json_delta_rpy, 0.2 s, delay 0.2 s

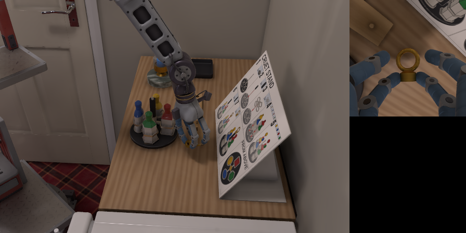R 664 441 73, 18 6 -98, 97 -17 17, 45, tips 18 -31 147, 18 30 146, -18 18 151, -18 -17 150. Base. Camera 1194 -200 827, -54 56 -62, 72 69 0

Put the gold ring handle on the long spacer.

{"arm": {"position": {"x": -4.5, "y": -11.9, "z": 11.7}, "rotation": {"roll": 6.5, "pitch": -2.9, "yaw": 1.0}}}
